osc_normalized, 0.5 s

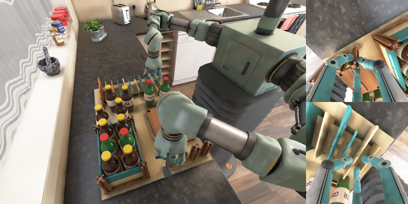R 382 -279 76, 0 -1 -100, -100 9 0, 28, tips 0 -22 146, 19 11 147, -19 11 147. L 535 200 126, 0 0 -100, 100 -8 0, 14, tips 0 8 146, 17 -9 149, -16 -9 149. Base. Camera 659 373 607, -26 -64 -72, -92 40 -2

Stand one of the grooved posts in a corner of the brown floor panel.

[0.000, 0.000, 0.000, 0.000, 0.000, 0.000, 0.61, 0.000, 0.000, 0.000, 0.000, 0.000, 0.000, 0.000, 0.000, 0.000, -0.032, -0.250, 0.241, -0.006, 0.007, 0.358, 1.00, 0.000, 0.000, 0.000, 0.000, 0.000, 0.000, 0.000, 0.000, 0.000, 0.000, 0.000, 0.000]
